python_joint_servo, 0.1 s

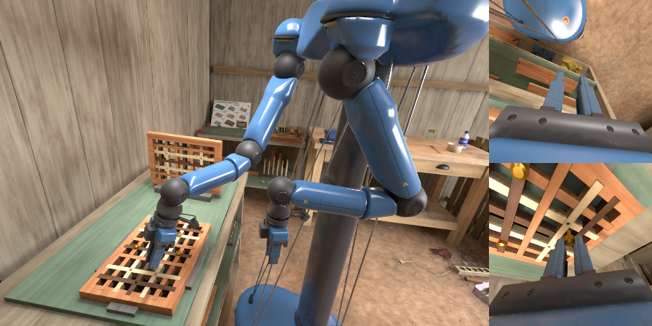R joints -43 29 61 -5 -71 14, 534 180 924, 30 16 -94, -49 87 -1, 16. L joints -9 -42 138 0 -95 9, 183 198 942, 0 0 -100, 0 100 0, 24. Torso joints 801. Base. Camera 361 742 1472, -13 -91 -38, -99 11 6
right.servo_j([-0.750, 0.511, 1.073, -0.092, -1.246, 0.249])
right.gripper.move(0.016)
left.servo_j([-0.165, -0.736, 2.405, 0.002, -1.666, 0.165])
left.gripper.move(0.024)
torso.move(0.801)
base.move(0.000, 0.000, 0.000)

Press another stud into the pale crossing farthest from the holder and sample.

right.servo_j([-0.749, 0.511, 1.074, -0.091, -1.248, 0.249])
right.gripper.move(0.000)
left.servo_j([-0.162, -0.736, 2.405, 0.003, -1.666, 0.162])
